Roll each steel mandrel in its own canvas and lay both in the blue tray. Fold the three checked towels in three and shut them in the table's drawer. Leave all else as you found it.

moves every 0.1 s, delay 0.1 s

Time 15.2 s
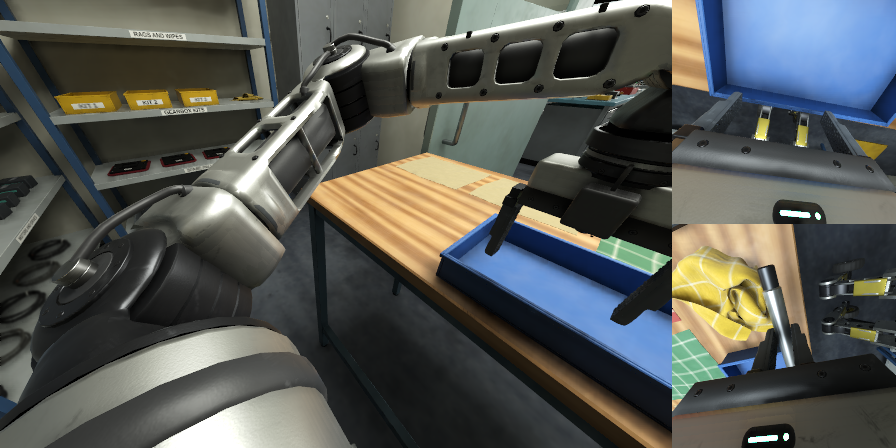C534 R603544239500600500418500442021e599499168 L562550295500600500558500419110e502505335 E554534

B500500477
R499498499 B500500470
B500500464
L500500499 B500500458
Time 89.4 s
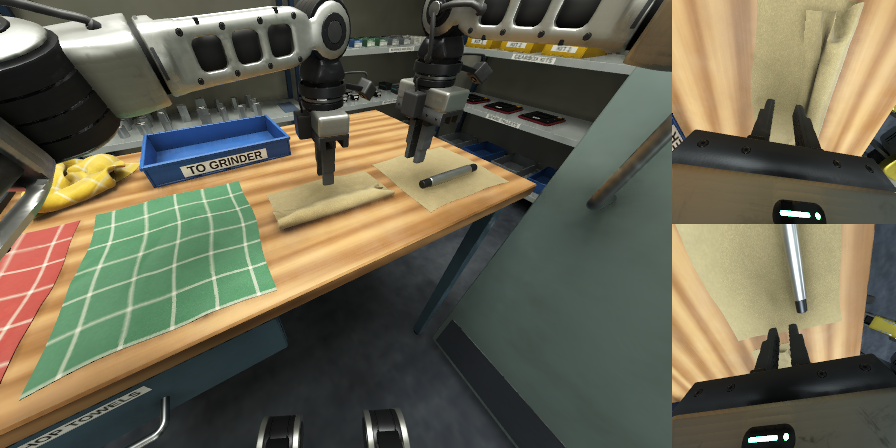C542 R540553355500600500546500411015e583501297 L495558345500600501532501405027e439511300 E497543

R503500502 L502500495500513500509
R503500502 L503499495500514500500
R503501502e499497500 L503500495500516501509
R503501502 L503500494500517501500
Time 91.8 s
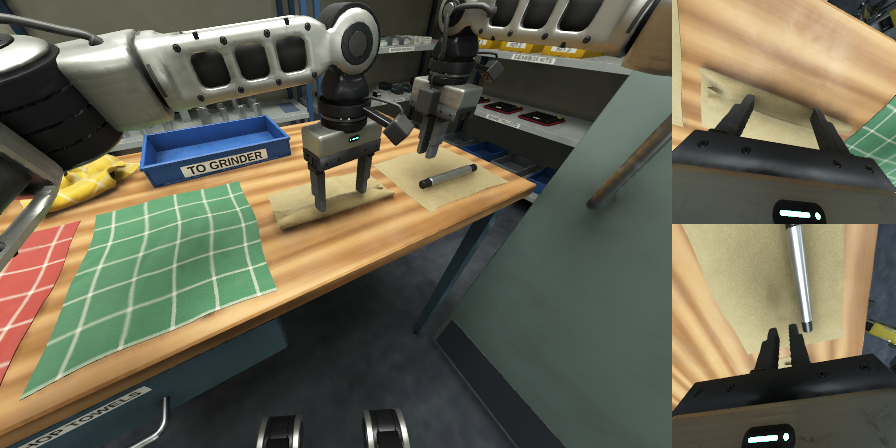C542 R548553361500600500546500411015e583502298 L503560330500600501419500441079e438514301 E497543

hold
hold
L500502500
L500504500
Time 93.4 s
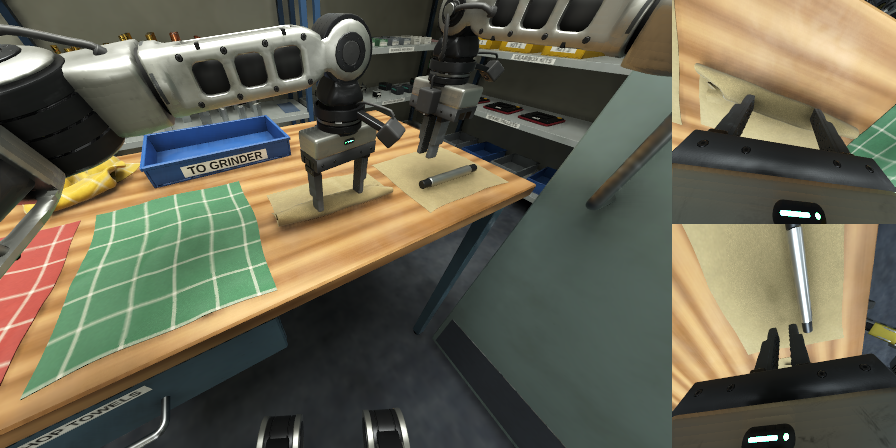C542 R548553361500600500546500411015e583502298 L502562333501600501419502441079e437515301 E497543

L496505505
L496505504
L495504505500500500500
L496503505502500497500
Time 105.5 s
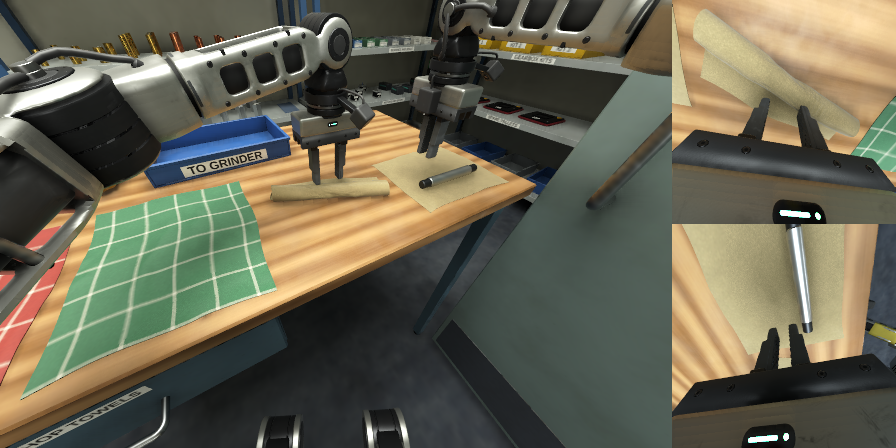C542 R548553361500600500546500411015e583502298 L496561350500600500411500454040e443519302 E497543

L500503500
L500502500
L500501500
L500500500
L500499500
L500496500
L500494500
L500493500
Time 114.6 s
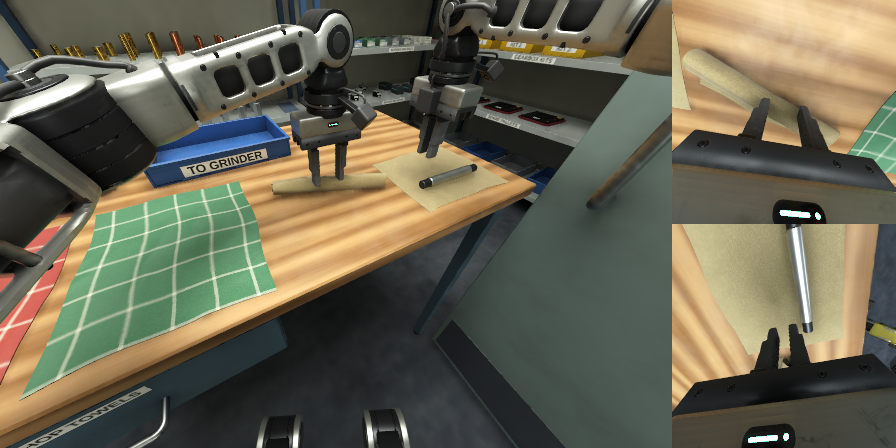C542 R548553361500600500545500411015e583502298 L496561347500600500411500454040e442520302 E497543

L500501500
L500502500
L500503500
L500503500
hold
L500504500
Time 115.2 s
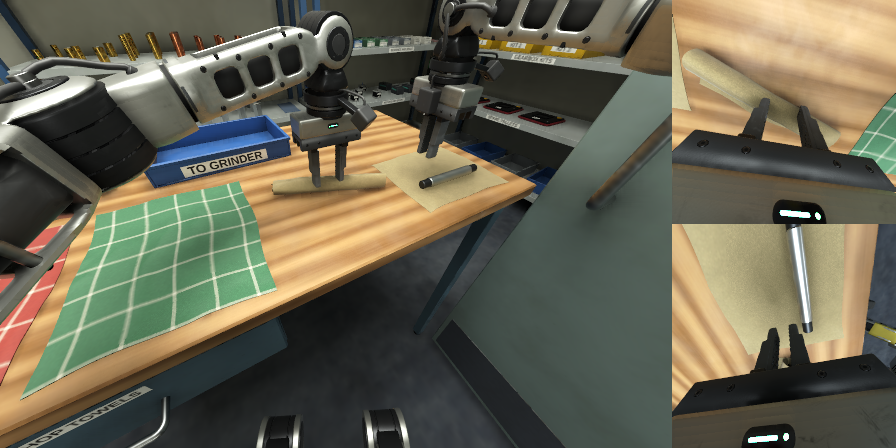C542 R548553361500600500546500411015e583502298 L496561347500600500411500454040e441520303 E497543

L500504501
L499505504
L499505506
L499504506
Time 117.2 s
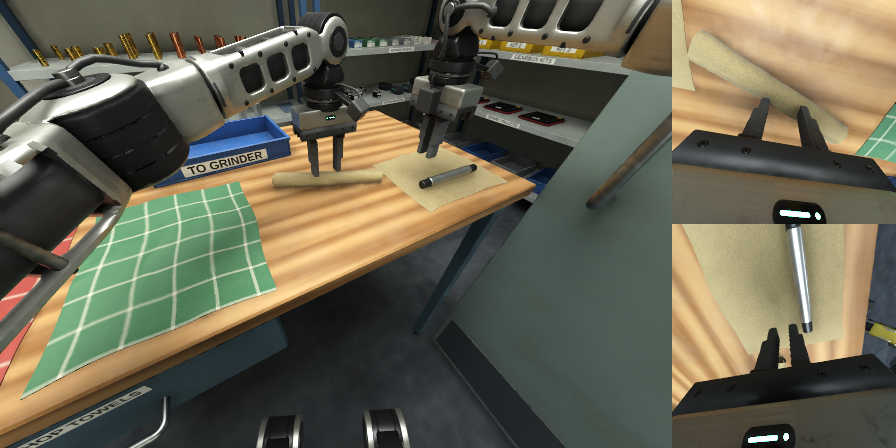C542 R548553361500600500545500411015e582502298 L495561357500600500411500454040e451520302 E497543

L499505506
hold
hold
L499505501500500499500
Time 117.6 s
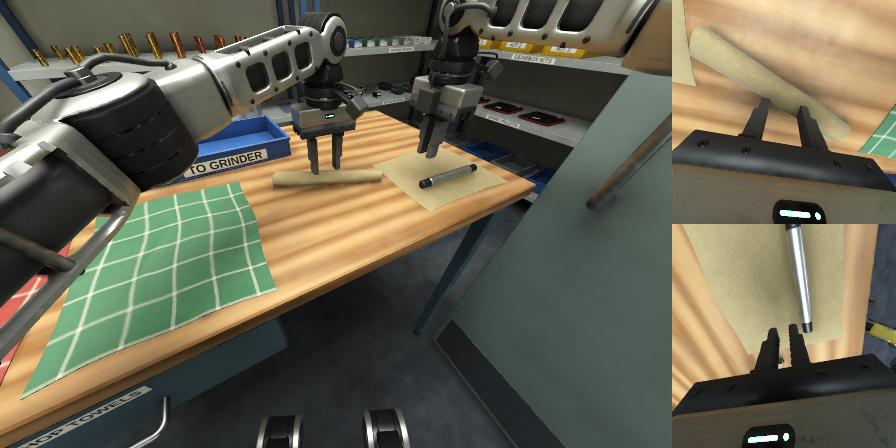C542 R548553361500600500546500411015e582502298 L495561359500600500411500454040e453520302 E497543

hold
hold
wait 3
L500504501
L500503501
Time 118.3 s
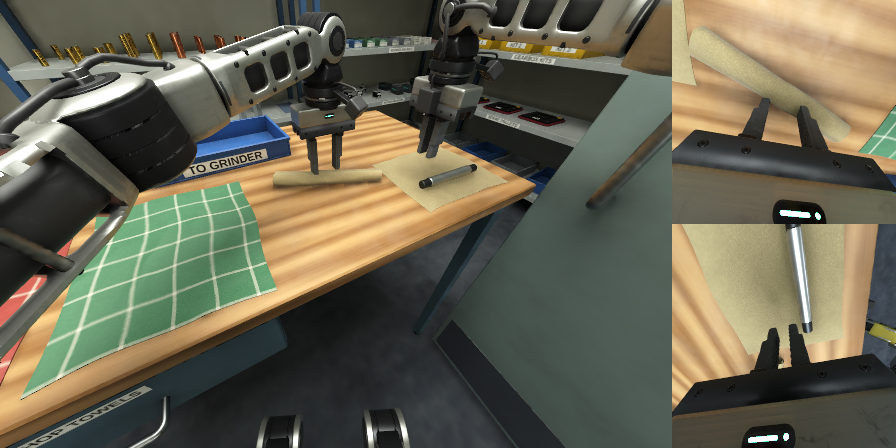C542 R548553361500600500546500411015e582502298 L495561359500600500411500454040e453520302 E497543

L500502501
L500501500
L500499500
L500497501
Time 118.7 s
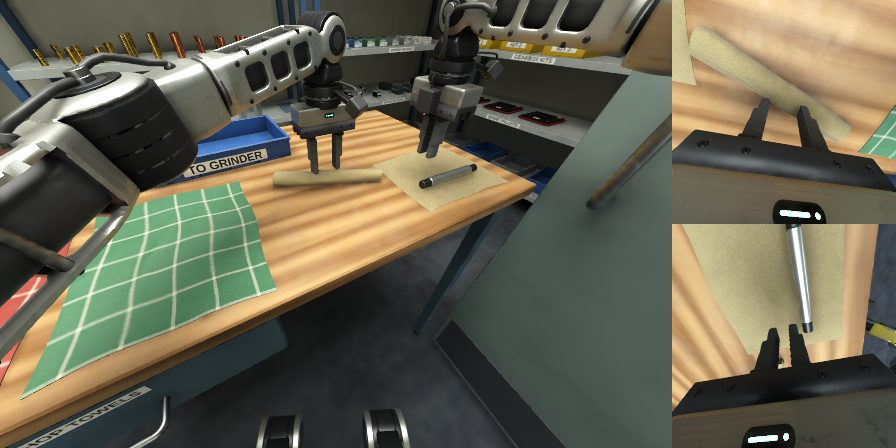C542 R548553361500600500546500411015e582502298 L495561359500600500411500454040e453520302 E497543

L500494501
L500493500
L500493500
L500496500
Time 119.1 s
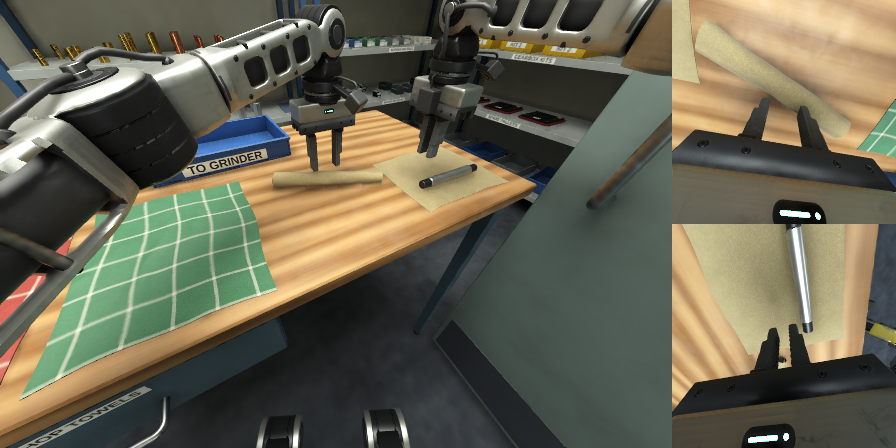C542 R548553361500600500545500411015e583502298 L495559359501600500411500454040e453519302 E497543

hold
hold
hold
hold
L500500500500498500500
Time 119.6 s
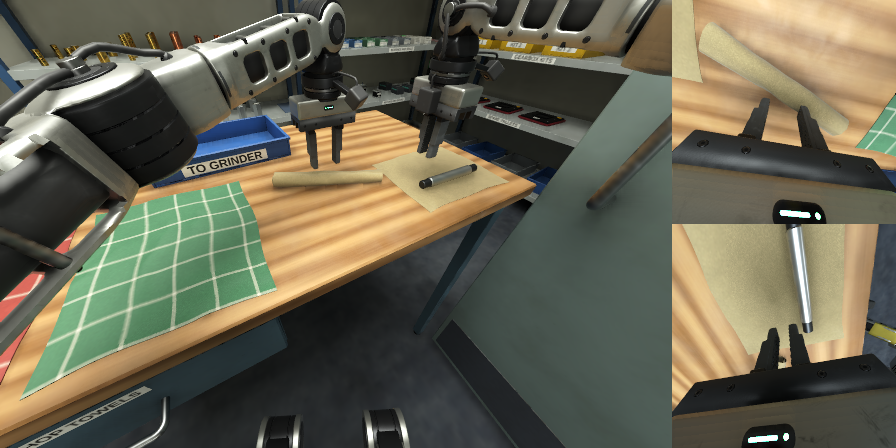C542 R548553361500600500546500411015e582502298 L495558359501600500411501454040e454518302 E497543

L500500500500497500500
L500500499500495500500
L500500499500493500503
L500500499500490500500
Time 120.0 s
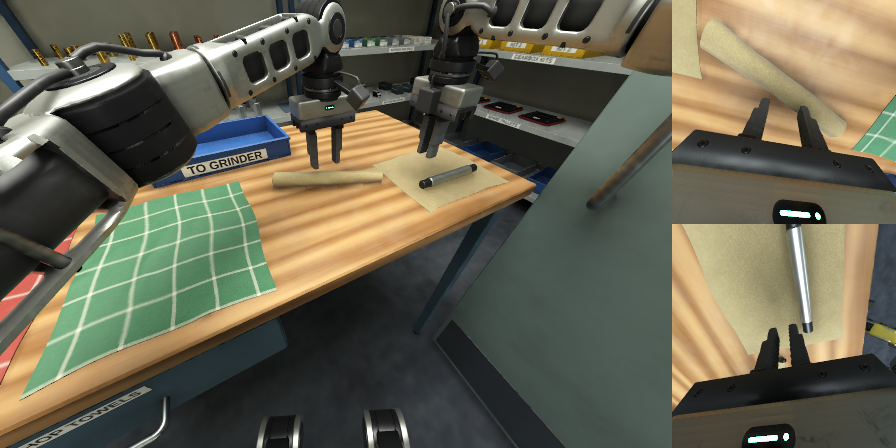C542 R548553361500600500546500411015e583502298 L495558359501600500415501448043e453518302 E497543

L501500499500488500500
L501500499500486500500
L501500499500485500500
L501499498500484500500
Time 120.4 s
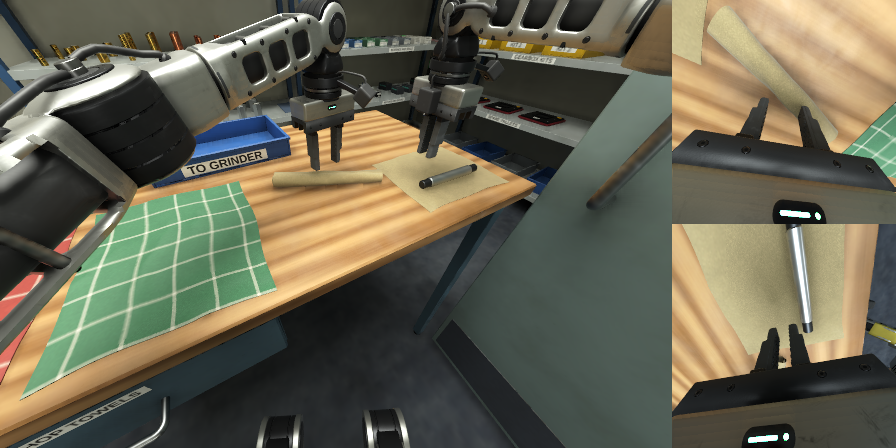C542 R548553361500600500546500411015e583502298 L495558359500600500425500434043e453518302 E497543

L500499498500483500504
L500500499500482500500
L501500499500481500504
L501499498500481500500
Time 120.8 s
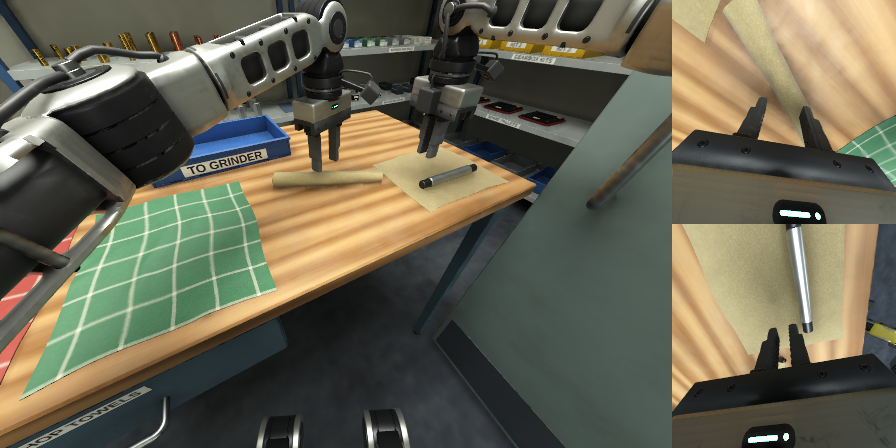C542 R548553361500600500546500411015e583502298 L495558358500600500448500415049e452519302 E497543

L501499498500481500500
L500500499500481500500e499497500
L501500499500482500503
L501499499500483499500
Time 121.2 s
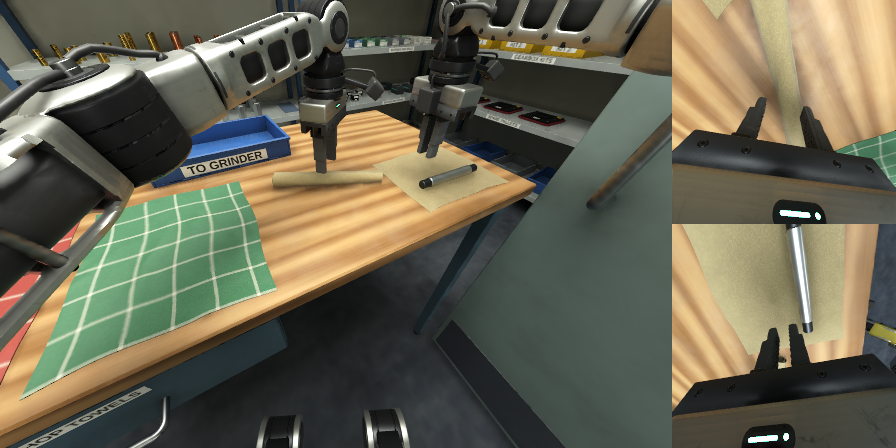C542 R548553361500600500546500411015e583502298 L495557357500600500474500403052e452518302 E497543

L500500498499484499500
L500500499499485500500
L500499499500487500500
L501499499500489500500
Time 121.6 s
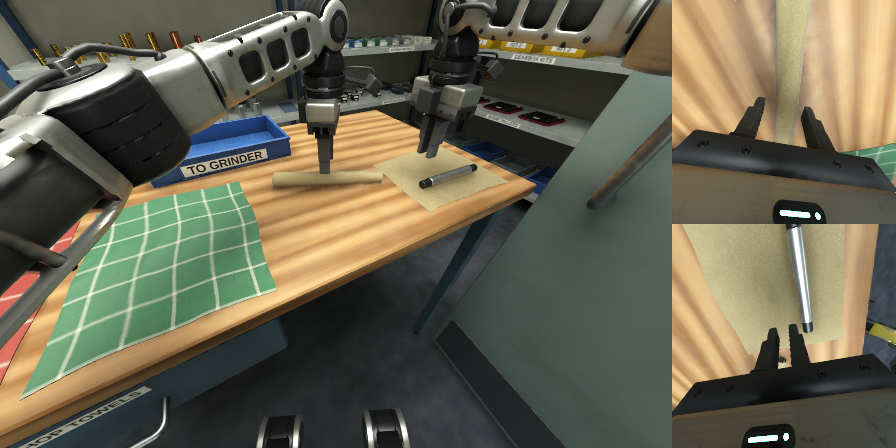C542 R548553361500600500545500411015e583502298 L496557357501600500494500400052e452518302 E497543

L500500499500490500503
L501500499500493500500
L500500500500496500500
L500502500500498500500
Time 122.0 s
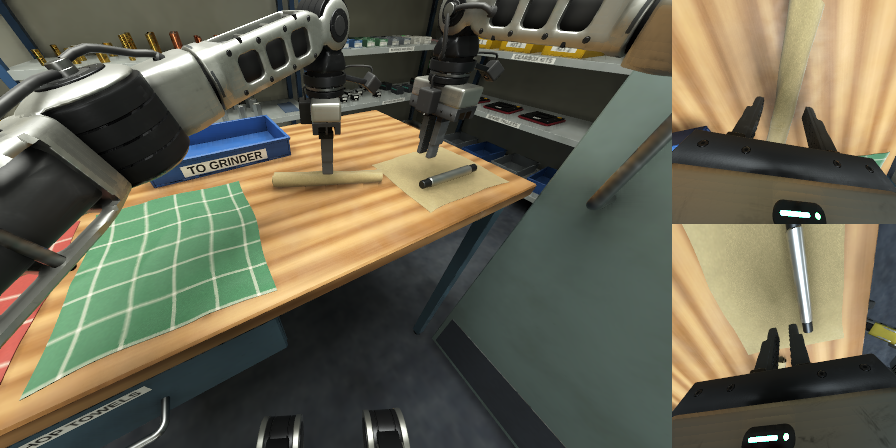C542 R548553361500600500546500411015e583502298 L496557356501600500507500400055e451518302 E497543

L500505500500498500500
L500509500
L500511500
L500512500
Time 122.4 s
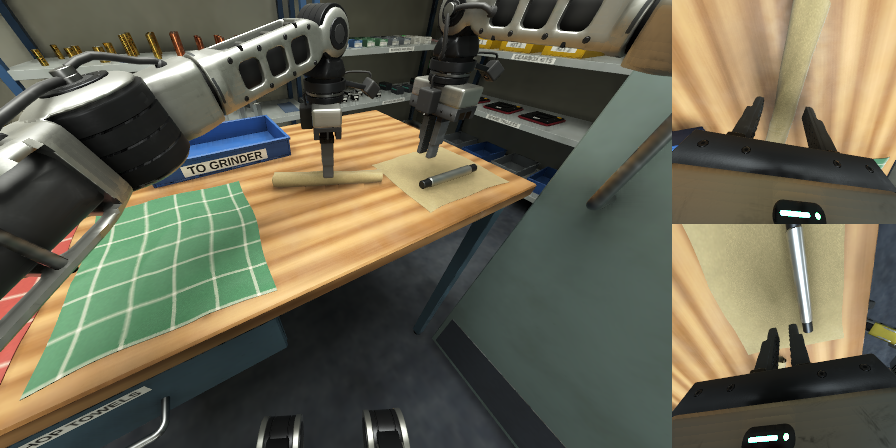C542 R548553361500600500546500411015e583502298 L496560357501600500509500400055e451519302 E497543

L500512500
L500510500
L500507500500499500500
hold
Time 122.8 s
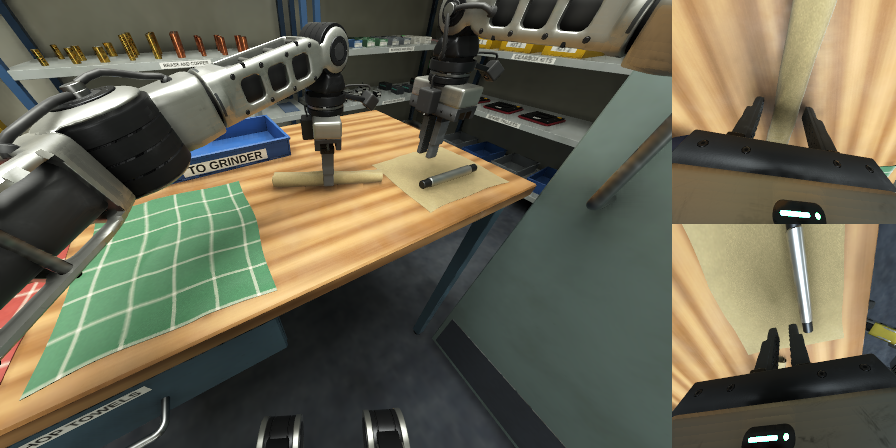C542 R548553361500600500546500411015e583502298 L496564356501600500509500400055e450522303 E497543

hold
hold
L500500500500500500489
hold
hold
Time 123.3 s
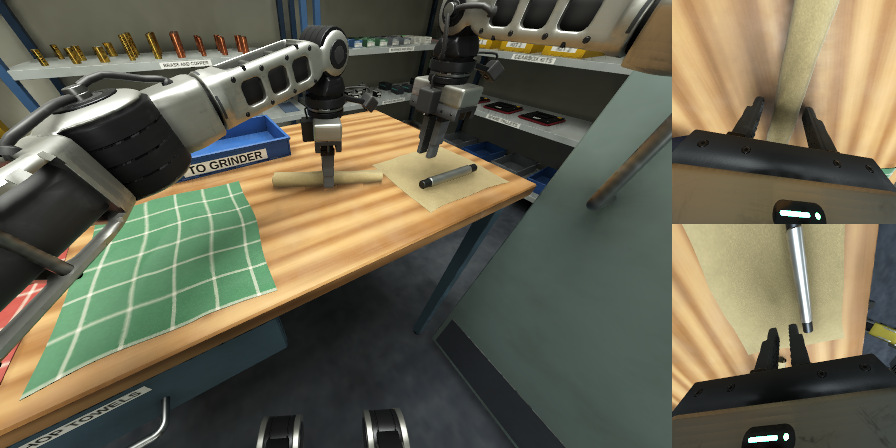C542 R548553361500600500546500411015e583502298 L496565356501600500510500400047e449523303 E497543

hold
L500500500500500500490
hold
hold
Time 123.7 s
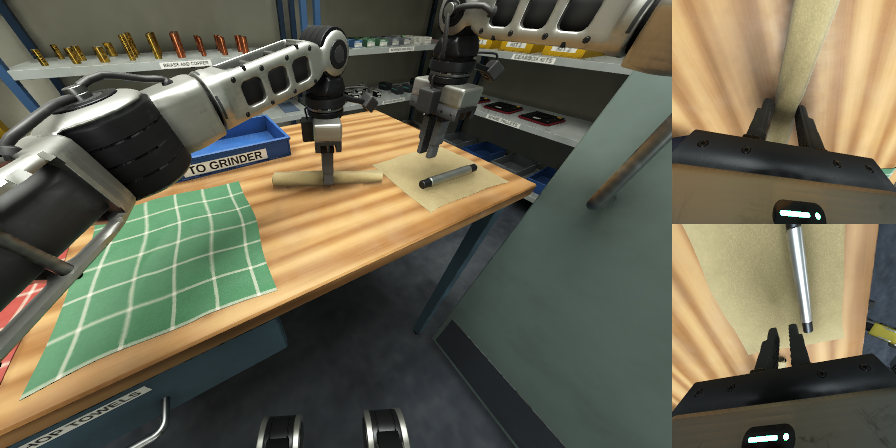C542 R548553361500600500546500411015e583502298 L496565357501600500510500400034e449523303 E497543

hold
L500500500500500500480
hold
hold
hold
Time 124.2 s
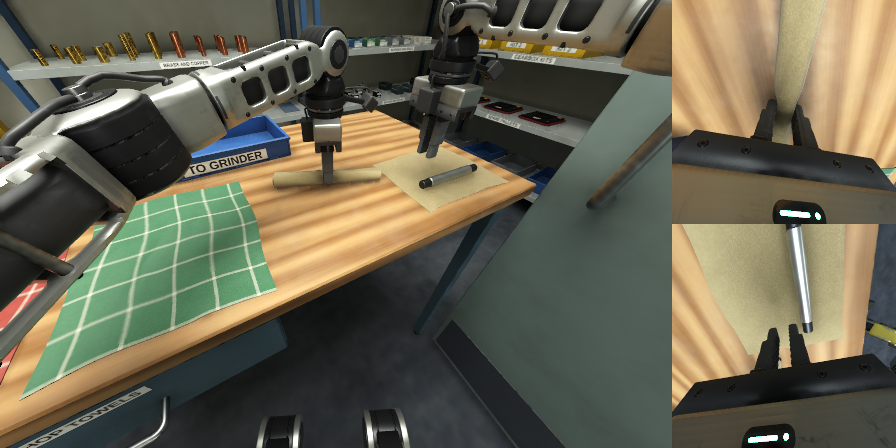C542 R548553361500600500546500411015e583502298 L496565356501600500510500400023e449523303 E497543

L500500500500500500490
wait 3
L499497500
L499493500
L499488501
L499484501
L499480500
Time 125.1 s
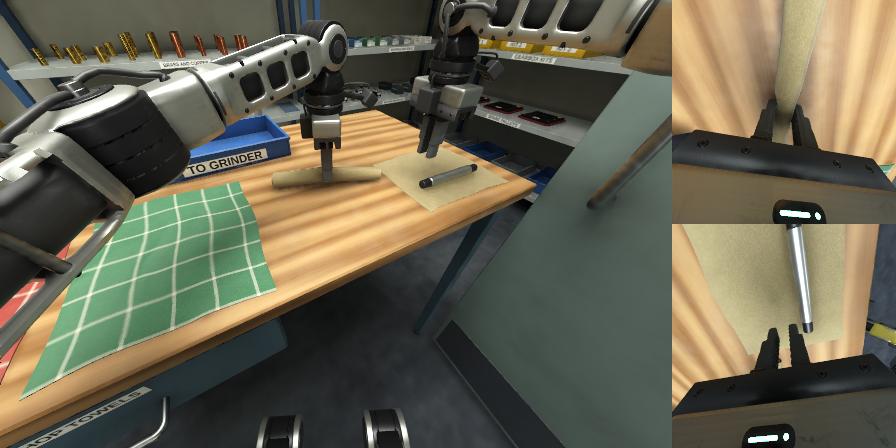C542 R548553361500600500546500411015e583502297 L495563357501600499510499400023e450522302 E497543

L498479500e503486497
L498482500e502487497
R500500500500500500503 L497485501
R499500499 L494487502501500500500
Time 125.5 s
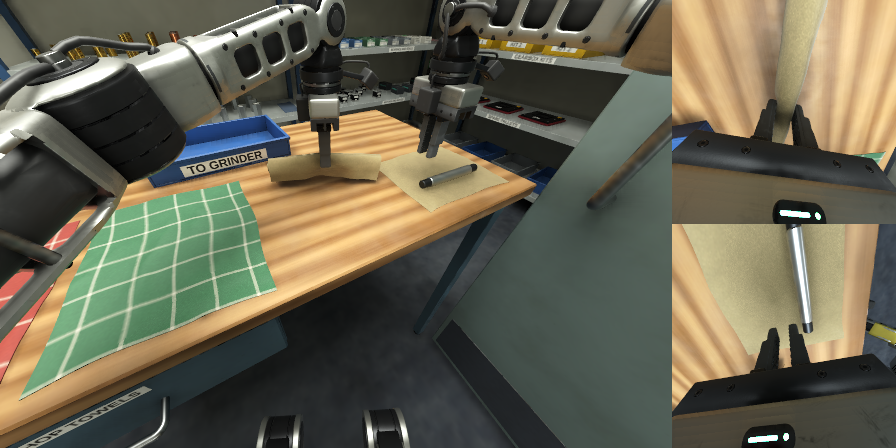C542 R548553361500600500545500411015e582502298 L494555357501600500510500400023e451517302 E497543

R499500499500500500505 L491488502501499501500
R499500498 L485489503502497501500
R500500498500500500508 L481490505503495501500
R499500497 L476490507504494502500
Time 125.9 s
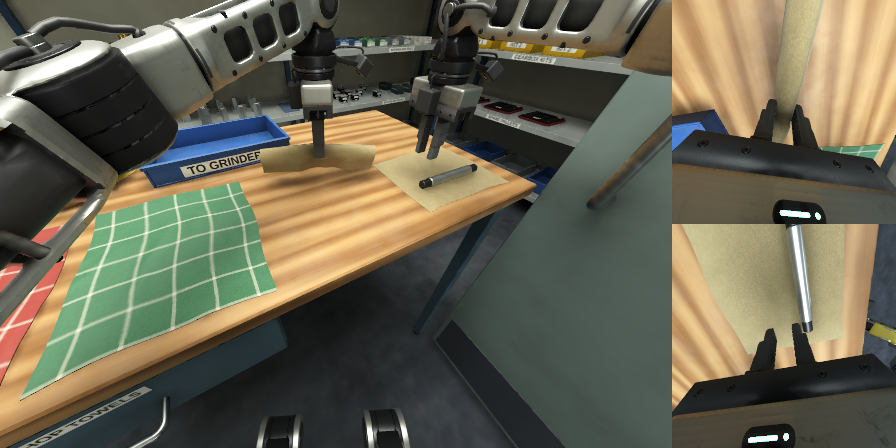C542 R547553360500600500546500411023e583502297 L491551358500600501512501401023e449514301 E497543

R499500497500500500510 L473490507504493502500
R499501496 L469491508505493502500
R498501495500500500511 L467491509505493502500
R498501495 L466492509505492502500
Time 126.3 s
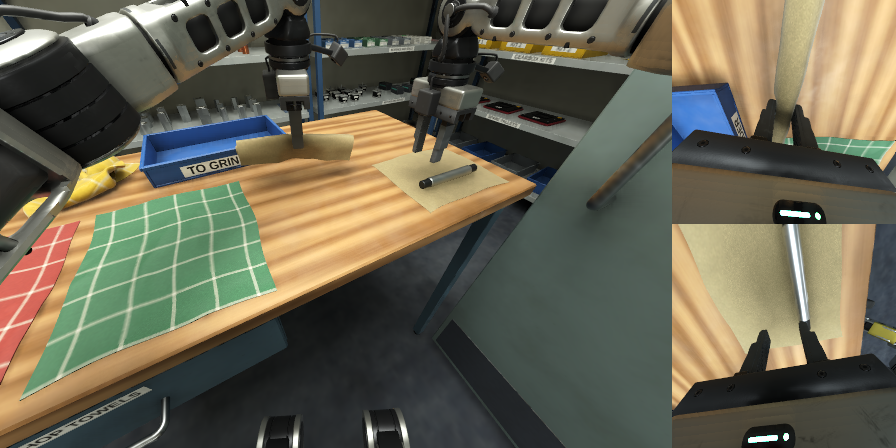C542 R547554359500600500546500411041e584502297 L479547361497600507521508403023e441513301 E497543

R498501495500500500509 L466493509505492502500e479494496
R497501495 L466494511506492502500
R497501495500500500509 L467494511506493502500
R498501495 L470496511505494501500
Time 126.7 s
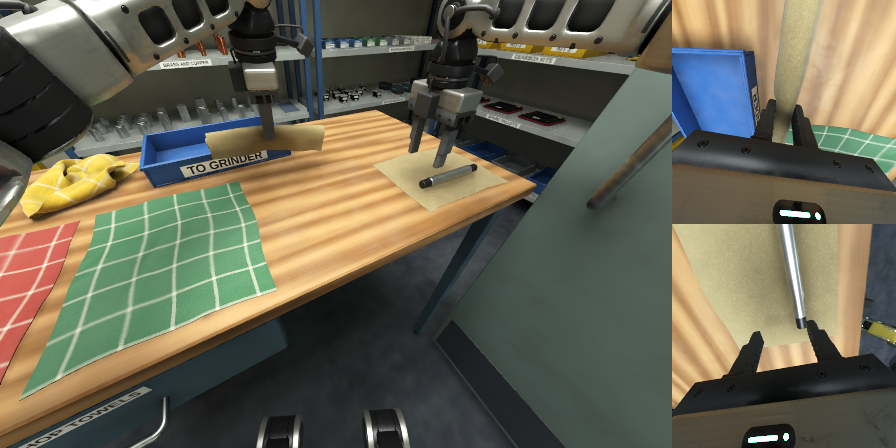C542 R546554357500600500545500411061e585501296 L464544365492599515532516407023e431511299 E497543

R498501494500500500508 L471497512504494501500
R497501494 L472498513504495501500
R496502493500500500509 L472499514504495501500
R495502492 L470501516504495501500
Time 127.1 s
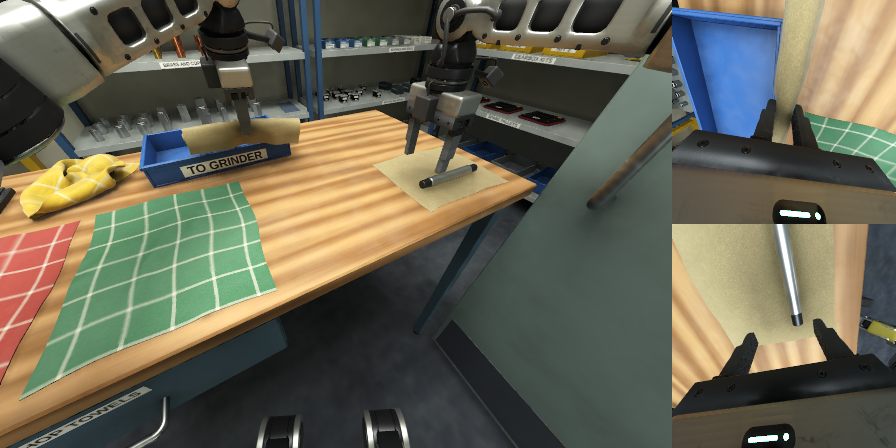C542 R545555354500600500546500411087e586501295 L450543371489597521540524412023e426512298 E497543

R495503491500500501508 L470502518504496501500
R494503491 L470503519504496501500
R494504491499500500506 L472503519504496501500
R494504492 L474504517503497502500
